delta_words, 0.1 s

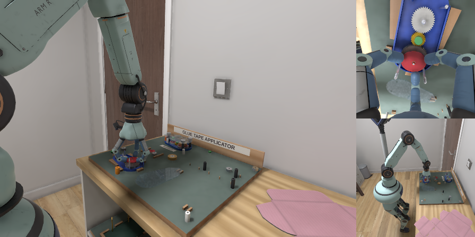R -153 316 649, -1 100 -1, 88 1 48, 39, tips 0 -31 133, 22 13 132, -22 12 133. Base. Camera 357, 1 23 97, 100 -4 0

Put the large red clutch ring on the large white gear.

R down 3 tipaway 0 close 15t500506498i492495496m507495496 B500500500
